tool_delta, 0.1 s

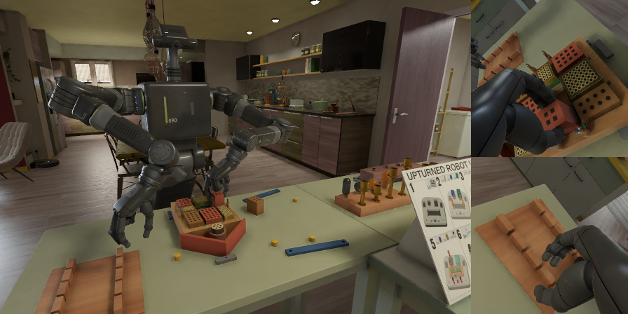R -256 360 566, -1 100 0, -73 0 -69, 35, tips 15 22 124, 24 72 125, 7 72 125, -10 40 66, -21 39 60. L -69 366 844, 0 100 0, 91 0 41, 29, tips 15 -24 124, 24 -68 125, 6 -68 125, -10 -43 56, -22 -42 51. Base. Camera 462, 0 26 97, 100 1 0

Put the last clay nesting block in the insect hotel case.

R500500500500500500501t500501500i500500500m500500500r500500500l500500500 L500500506500500500485t501487497i499508498m500506498r500500500l500500500 B500500500
